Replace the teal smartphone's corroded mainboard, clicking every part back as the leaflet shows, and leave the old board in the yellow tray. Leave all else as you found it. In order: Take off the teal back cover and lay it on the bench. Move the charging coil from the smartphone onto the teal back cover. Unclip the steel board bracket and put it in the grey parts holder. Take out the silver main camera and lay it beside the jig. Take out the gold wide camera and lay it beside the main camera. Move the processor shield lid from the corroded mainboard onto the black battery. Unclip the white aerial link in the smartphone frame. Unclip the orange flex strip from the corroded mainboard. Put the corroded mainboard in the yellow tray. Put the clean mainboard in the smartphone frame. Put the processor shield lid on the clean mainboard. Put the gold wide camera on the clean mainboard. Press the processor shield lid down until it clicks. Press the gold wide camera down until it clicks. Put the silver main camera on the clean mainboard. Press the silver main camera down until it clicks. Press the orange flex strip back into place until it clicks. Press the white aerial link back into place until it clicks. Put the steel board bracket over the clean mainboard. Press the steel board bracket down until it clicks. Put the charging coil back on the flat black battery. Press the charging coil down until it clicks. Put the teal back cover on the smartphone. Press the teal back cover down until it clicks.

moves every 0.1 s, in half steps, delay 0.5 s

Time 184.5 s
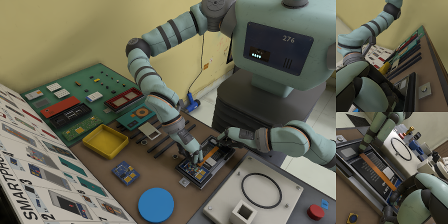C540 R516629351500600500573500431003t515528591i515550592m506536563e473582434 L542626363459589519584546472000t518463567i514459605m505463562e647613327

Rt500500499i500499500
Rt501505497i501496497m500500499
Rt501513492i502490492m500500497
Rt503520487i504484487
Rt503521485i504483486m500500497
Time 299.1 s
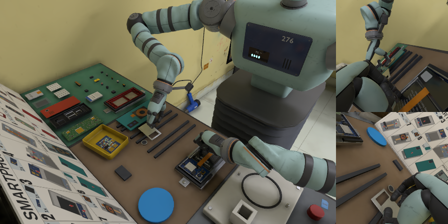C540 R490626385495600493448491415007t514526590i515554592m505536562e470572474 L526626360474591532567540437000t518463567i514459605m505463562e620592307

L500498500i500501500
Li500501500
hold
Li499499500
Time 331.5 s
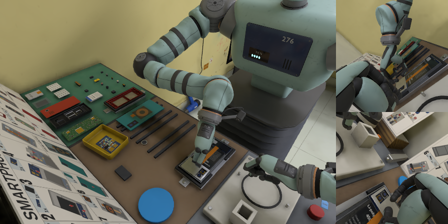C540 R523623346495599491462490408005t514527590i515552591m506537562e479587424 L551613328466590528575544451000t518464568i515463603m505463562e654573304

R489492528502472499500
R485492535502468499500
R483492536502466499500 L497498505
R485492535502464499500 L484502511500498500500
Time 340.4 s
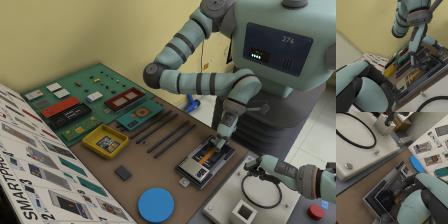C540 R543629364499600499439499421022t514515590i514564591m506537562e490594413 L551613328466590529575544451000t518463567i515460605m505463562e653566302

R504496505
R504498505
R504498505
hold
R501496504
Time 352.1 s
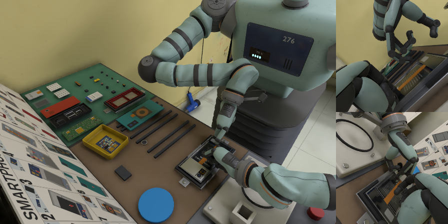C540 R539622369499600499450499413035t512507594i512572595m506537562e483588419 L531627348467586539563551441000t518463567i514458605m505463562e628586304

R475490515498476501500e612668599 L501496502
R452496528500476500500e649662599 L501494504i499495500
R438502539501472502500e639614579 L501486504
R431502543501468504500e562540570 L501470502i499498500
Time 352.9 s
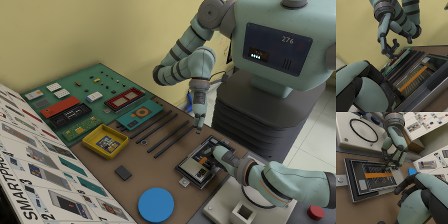C540 R523619378501600500485500401036t512506594i512572595m506537562e496616452 L531626348467586538563550441000t518463567i514458605m505463562e628585303

R431500541501466502500e481476537 L543494519499472496500e507400479
R440500536501472502500e484478523 L538494516499478498500i500501500e469368480
R447500532501476502500e484482517 L534492511499480498500e452372491
R449500531500476500500e483480513 L536494508499480496500e461404501
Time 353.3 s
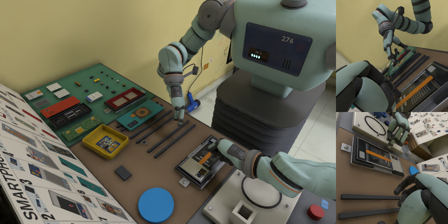C540 R506619388500600500511500401036t512506594i512572595m506537562e501619468 L534620348466587535568549445000t518463567i514459605m505463562e631580301

R441500534502472499500e478476510 L539498505498476494500e478440504
R438498537502470501500e475472507 L537498506496476495500e490466503
R451498531501476502500 L522500504e494486502
R468498520501484502500
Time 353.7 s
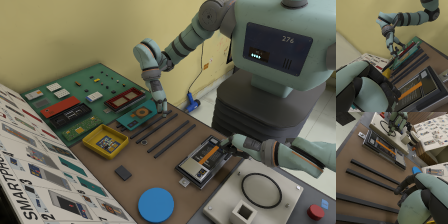C540 R490620397500600500536500407036t512506594i512572595m506537562e496612478 L543619351461588526579547460000t518463567i514460605m505463562e629551297

R486498508
hold
hold
hold
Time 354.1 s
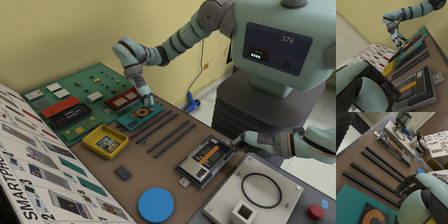C540 R479620403500600500553500415036t512506594i512572595m506537562e493608480 L549619352460589519585544472000t518463567i514460604m505463562e627542298

hold
hold
R504498501 L504498499
hold
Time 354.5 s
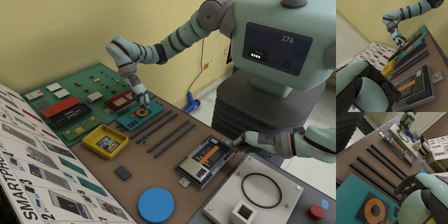C540 R476620405500600500557500418036t512506594i512572595m506537562e491606481 L549619352460590519585544471000t518463567i514460604m505463562e627542298

hold
R502498499
hold
R502502501
R501516502
R501528502499498498500
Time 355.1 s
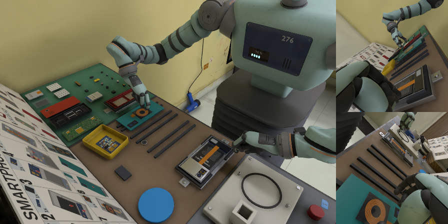C540 R476620405500600500557501418036t512506594i512572595m506537562e491606481 L550619351460590519585544471000t518463567i514460604m505463562e627542298

R501530502
R501526502
R501518502
R501510502
R502508501
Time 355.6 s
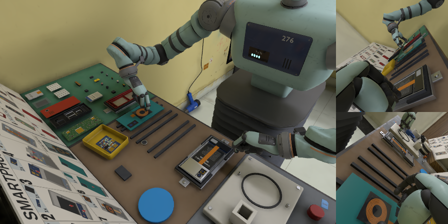C540 R476623405500600500557500418036t512506594i512572595m506537562e493608481 L550619351460590519585544471000t518463567i514460604m505463562e627542298

R502506501
hold
L501498502
Rt501500500
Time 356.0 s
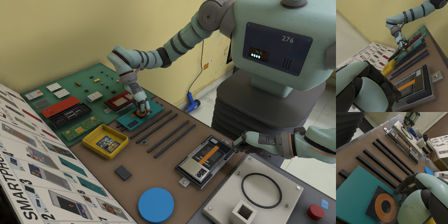C540 R476629405501600500558500418036t512506594i512572595m506537562e496611480 L550619351460590519585544471000t518463567i514460604m505463562e627542298

Ri501500501
Rt501502498i501496497
Rt501505497i501495497
hold
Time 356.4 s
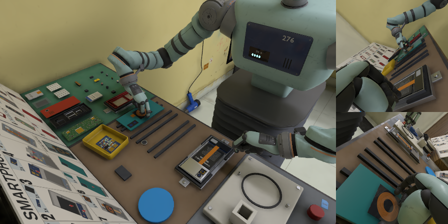C540 R476629405500600500558500418036t512506594i512572594m506537562e496611480 L550619352460590519585544471000t518463567i514460604m505463562e627542298

Rt500505498i500496499 L501496502500498500500
Rt500501500i500499500
Rt500503500i500496499m500500499 L502498501500500500500
Rm500500497
Rt500504499i501494499
Rm500500497
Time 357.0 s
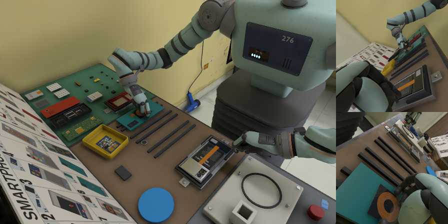C540 R476630405500600500558500418031t513510591i513569592m506537562e496611480 L550619352460590519585544471000t518463567i514460604m505463562e627542298

Rm500500497
hold
hold
R502492499
R502484499e494500495
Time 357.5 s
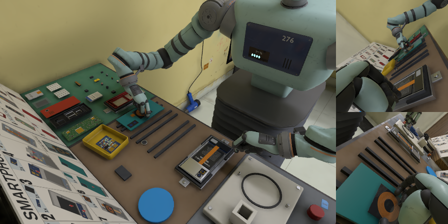C540 R476630405500600500558500418029t513511591i513569591m506537559e496611480 L550619352460590519585544472000t518463567i514460604m505463562e627542298

R502474501t500505499i501493499m500500498
R507468496
R523464479
R543468461t500506499i501492499m500500498
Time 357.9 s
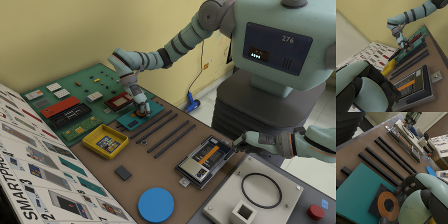C540 R476630405500600500558500418029t513511591i513569592m506537557e496611480 L550619352460590519585544472000t518463567i514460604m505463562e627542298

R561480443e495512456
R572492433e504524443
R576498430i500492498m500501499e505524436
R575498428e508522433
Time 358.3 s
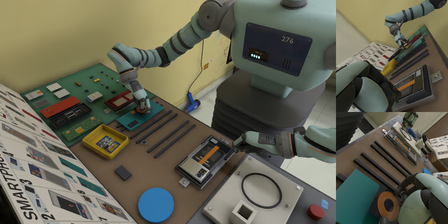C540 R477625404500600500558500418029t513511591i513569592m506537555e494609480 L550619352460590519585544472000t518463567i514460604m505463562e627542298

R577496428e511520428
R576496430e514518427 L501496502
R576498430e520516424
R577498428e525514422
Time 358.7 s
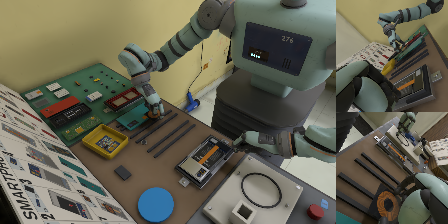C540 R492622389500600501558501418029t513511591i513569592m506537554e492612469 L550619352460590519585544472000t518463567i514460604m505463562e627542298

R577498428e529512421
R574498431e532510422
R569498434e535506427
R559502445e536506444
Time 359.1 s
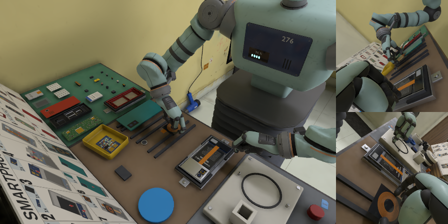C540 R509622373500600501558501418030t513511591i513569592m506538553e495615453 L550619352460590519585544472000t518463567i514460604m505463562e627542298

R535518469e534512474
R514526490498498501500
R504516499
hold
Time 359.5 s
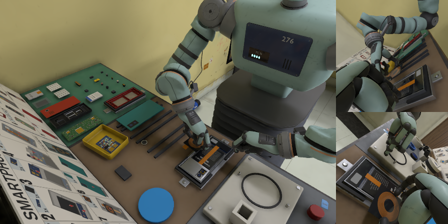C540 R523622359500600501558501418030t513511591i513569592m506538553e499617440 L550619352460590519585544472000t518463567i514460604m505463562e627542298

hold
hold
hold
hold
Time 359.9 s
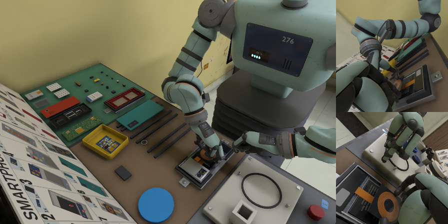C540 R530626353500600501559501419030t513511591i513569592m506538553e506619433 L550619352460590519585544472000t518463567i514460604m505463562e627542298

R499496502
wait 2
R501500504
R501504504
R501506504500498500500
R501506504
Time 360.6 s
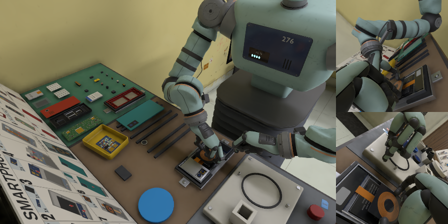C540 R529626353500600500558500419030t513511591i513569592m506538553e506619433 L550619351460590519585544472000t518463567i514460604m505463562e627542298

R499502504498498501500
hold
R501496504500500500500
hold
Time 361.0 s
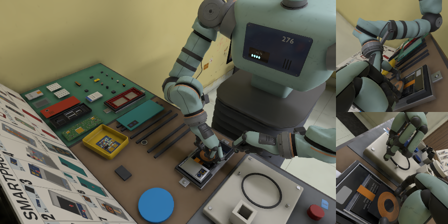C540 R529627353500600500559500419030t513511591i513569592m506538553e506619433 L550619351460590519585544472000t518463567i514460604m505463562e627542298

hold
hold
Rt501503499i501495499m500499502
Rt500499501i500499501m500499506
Rt500496502i500502502m500500506
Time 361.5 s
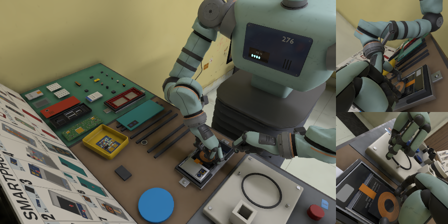C540 R529628353500600500560500420030t513511591i513569592m506538553e506620434 L550619351460590519585544472000t518463567i514460604m505463562e627542298

Rt501495502i500503502m500500505
R501498502m500500505
Rt500498500i500502501
hold
Ri500500499
hold
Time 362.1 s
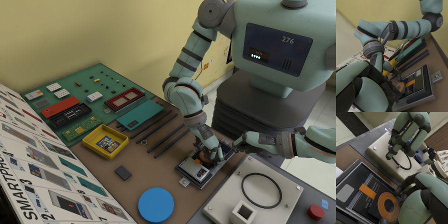C540 R529628354500600500560500420033t513508593i513570593m506537559e506620434 L550619351460590519585544472000t518463567i514460604m505463562e627542298

hold
R501494502t501500500
R501488502
R501480502t500501500i500500501
R501472502t499500500
R501468502
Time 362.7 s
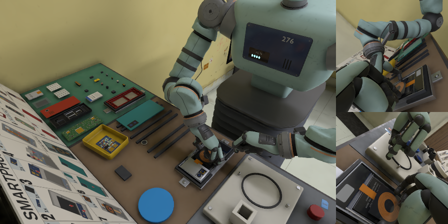C540 R529628354500600500560500420035t513507593i513572593m506537563e506620434 L550619351460590519585544472000t518463567i514460604m505463562e627542298

R501468502
R499478502
hold
hold
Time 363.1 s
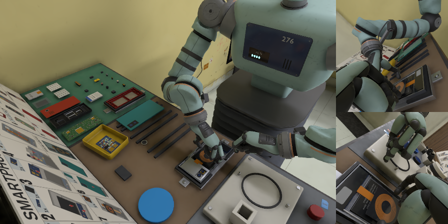C540 R529624354500600500560500420034t513507593i513572594m506537563e504618432 L550619351460590519585544472000t518463567i514460604m505463562e627542298

hold
R491496511500498500500t500495506i500505506e500502508
R478496525t500492510i500510511e493502521
R460494543500496500500t500486510i500511510e478498540
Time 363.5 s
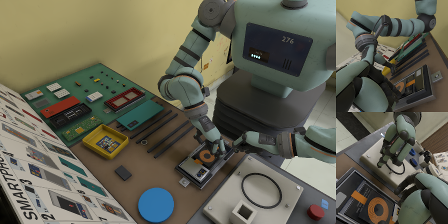C540 R529620354500600500560500420035t512507593i513572594m506537563e502616431 L550619351460590519585544472000t518463567i514460604m505463562e627542298

R441494556500494500500t502488505i501508504e467494553 L497498503
R430494566500494500500t501491501i501506500e464490564 L482498503499502498500
R425492572500494500500t500496499e464486571 L466500504499504498500
R424492574502492499500e467482572 L443500506499506498500
R424494574502492499500e472480570 L429500506499508496500
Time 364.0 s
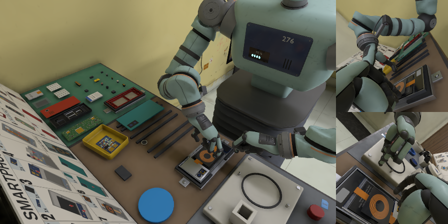C540 R527620356500600500560500420042t513503598i512578600m506537563e501616433 L550619351460590519585544472000t518463567i514460604m505463562e627542298

R424494574502492499500t500499500e476476569 L429502506497510497500
R424492574502492501500e478474567 L439506505498508499500
R424490574501492502500e480472562 L466516504
R425492572500492500500e486472558 L490524503
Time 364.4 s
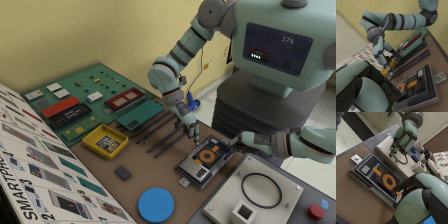C540 R512619369500600499564499423058t513491603i513587605m506537563e494614448 L546619352461590519585543471000t518463567i514460604m505463562e623542298

R432492567502494499500e487472549 L500518500
R439492561502494501500e489474541 L504510499
R453494547 L504508501
R469496530502498501500 L504508501
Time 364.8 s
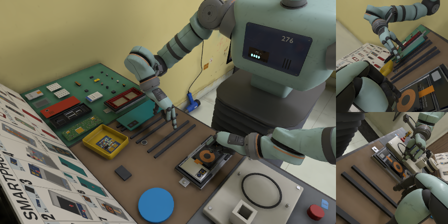C540 R493618387500600499569500427061t513489603i513588604m506537563e488608467 L530621353465591521584541464000t518463567i514460604m505463562e608544300

R485498515 L504510501
L504514501
L504516499
L504520501
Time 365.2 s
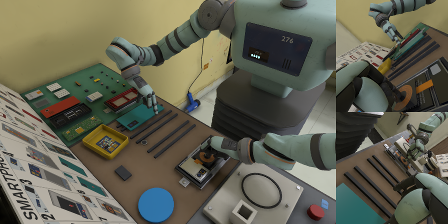C540 R480617400500600499572499430060t513489603i513588604m506537563e487604475 L529625353465591521584541464000t518463567i514460604m505463562e607547300

hold
Li501503499
Li501504499
Li501505498
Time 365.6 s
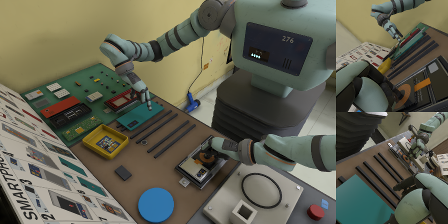C540 R476617404500600500572500431060t513489603i513588604m506537563e486602478 L530626352464591521584542465000t518463567i514459605m505463562e608548299

L499516502
L499512502i501506498
L499510502i500504499
L499508502
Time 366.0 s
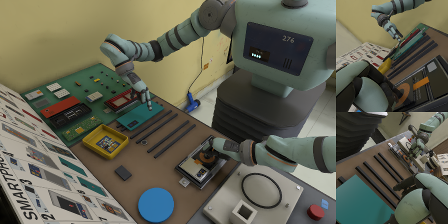C540 R476617404500600500572500431060t513489603i513588604m506537563e486602478 L530626352463591521583542465000t518463567i514457606m505463562e609549299

L501504502i501505498
L501502502i501505498
L501500502
L502498501i501506498
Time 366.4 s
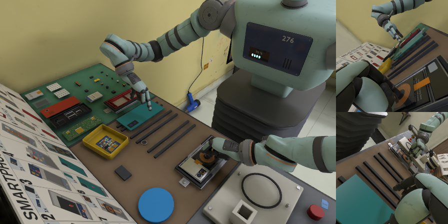C540 R476617404500600500572500431060t513489603i513588604m506537563e486602478 L530626352464591521584542465000t518463567i514458605m505463562e608548299

L502494501i501506498
L502490501
L506478498500502500500i500501500
L512466490500504500500i499497501
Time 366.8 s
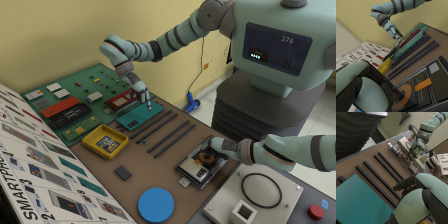C540 R476617404500600500572500431060t513489603i513588604m506537563e486602478 L529626353464591521584541464000t518463567i515460604m505463562e607547300

L529466471501506502500i499496501
L547474453503510503500
L556478440502512501500i500499501e654606493
R504496499 L559480431500512500500e643604511
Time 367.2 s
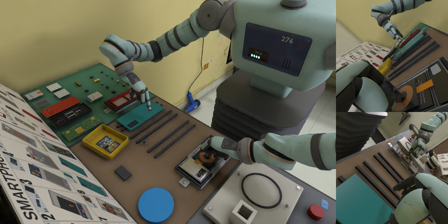C540 R476617404500600500572500431060t513489603i513588604m506537563e486602478 L529624352465591521584541464000t518463568i515464603m505463562e607546300

L558480435501512502500e608572521
L552480443501512504500i500498501e577538522
L542482457501510504500e548518515
L530486468503508503500e527508509
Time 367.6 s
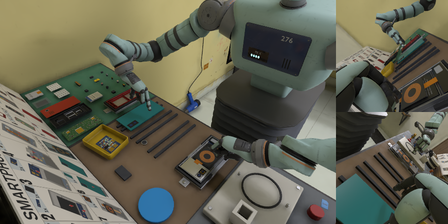C540 R476617404500600500572500431060t513489603i513588604m506537563e486602478 L538617343465591524581542459000t518463568i515462604m505463562e631555297

L516492483e512506505
hold
hold
hold
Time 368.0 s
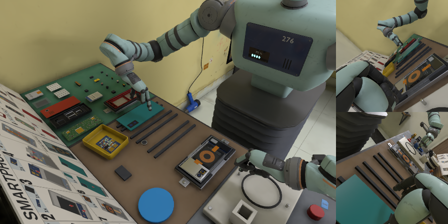C540 R476617404500600500572500431060t513489603i513588604m506537563e486601478 L549613331466590527576543452000t518463567i515460605m505463562e650563301

hold
hold
hold
hold
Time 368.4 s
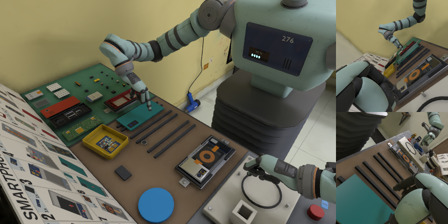C540 R476617404500600500572500431060t513489603i513588604m506537563e486601478 L551613328466590529575544451000t518463567i515460605m505463562e652564302

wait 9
Rm499500502
Ri502501500m499502515
Ri503501500m498516532
Ri504501500m498543539
Rm499546528
Rm500533512
Rm500520501
hold
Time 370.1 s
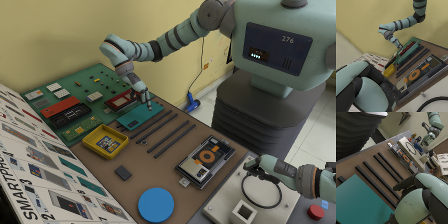C540 R476617404500600500572500431062t513489603i515589604m505538578e486601478 L551613328466590529575544451000t518463567i515460605m505463562e652564302

Rm500506499
R501512502500498500500
R501530502
R501538504498498501500
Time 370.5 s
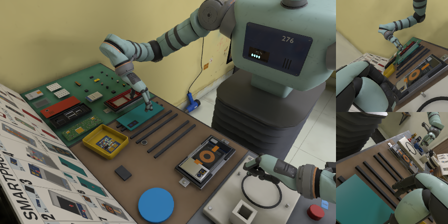C540 R476617404500600500572500431081t513489603i517589604m503584606e486601478 L551613328466590529575544451000t518463567i515460605m505463562e652564302

R499538504498498501500
R501530502e516524489
R501518502e511518488
R501512502
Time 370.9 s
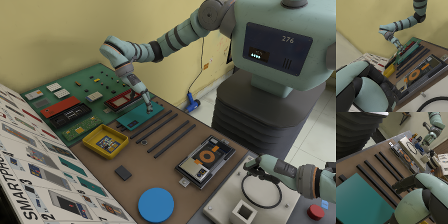C540 R476620404500600500573500432081t513489603i517589604m503589605e487603478 L551613328466590529575544451000t518463567i515460605m505463562e652564302

R502510501
R502506501 L502498501
hold
hold
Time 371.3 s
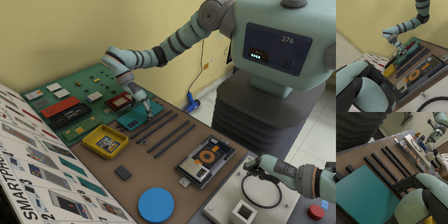C540 R475627404500600500574499432081t513489603i517589604m503590605e490607477 L551613328466590529575544451000t518463567i515460605m505463562e652564302

Rt500502501i500498501m500498500
Rt500505501i500495501m500495500
hold
Rt500505501i500494500m500495500
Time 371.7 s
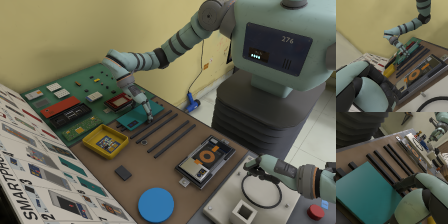C540 R475629405500600500574500432081t513489603i517589604m503590605e492609477 L551613328466590529575544451000t518463567i515460605m505463562e652564302

Rt500500501i501500500m500495500
Rt500501501i500498501m500499500
Rt500506501i500496501m500499500
Rt500509502i500493501m500499500
Ri500494501m500498500
Rt500510502i500493501m500496500
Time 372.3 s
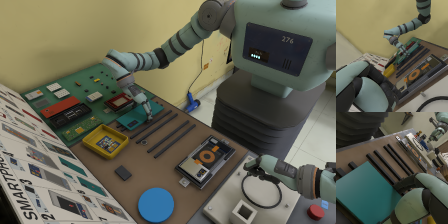C540 R475629404500600500574500432080t513492604i517585605m503585605e492609477 L551613328466590529575544451000t518463567i515460605m505463562e652564302

hold
hold
R501490502t500509502
R501480502
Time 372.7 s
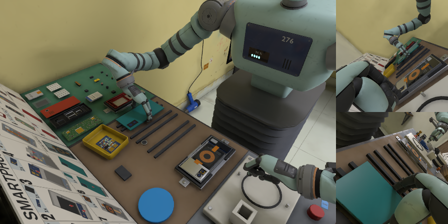C540 R475629405500600500574500432078t513493604i518584605m503584605e492609477 L551613328466590529575544451000t518463567i515460605m505463562e652564302

R502466501
R507454496
R525452478
R548460457e484494465
R566476439e495512447
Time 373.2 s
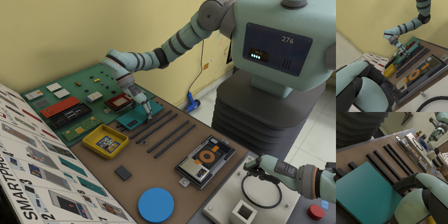C540 R475628405500600500574500432078t513493604i518583605m503584605e491608477 L551613328466590529575544451000t518463567i515460605m505463562e652564302

R574492433e501520439
R578496430e506522434
R578496430e511522428
R578496430e514520427
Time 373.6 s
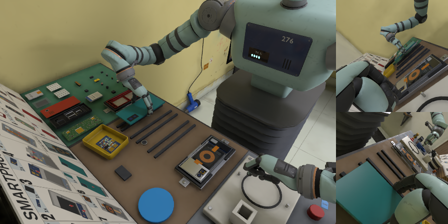C540 R479620401500600500574500432078t513493604i518583605m503584605e487604474 L551613328466590529575544451000t518463567i515460605m505463562e652564302

R578498430499502498500e518520424
R578498430e523518422
R578496430e527516421
R578496430e531512420
